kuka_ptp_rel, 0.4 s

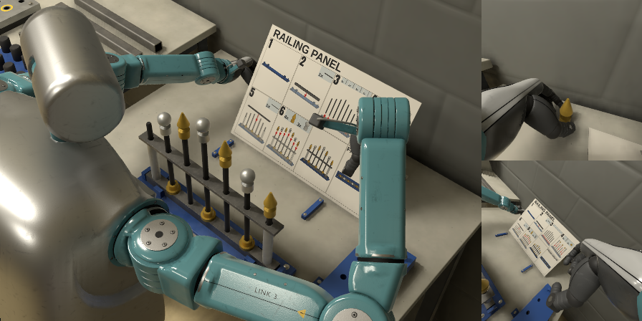R joints 105 78 -55 112 102 -88 24, 453 -333 352, -6 16 -98, 96 30 -1, 27, tips 16 18 106, 16 76 108, 6 44 74. L joints 80 13 -87 31 49 -18 95, 803 169 21, 42 -57 -71, -81 -59 0, 20, tips 15 -23 124, 16 -71 125, 6 -44 75. Torso joints 217. Base. Camera -216 -690 1117, 50 47 -73, 68 -73 0

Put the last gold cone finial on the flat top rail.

R: GRIP(27.4)
L: PTP_REL {A1 -0.05, A2 -0.72, A3 -0.08, A4 -1.57, A5 1.89, A6 0.63, A7 -1.95}
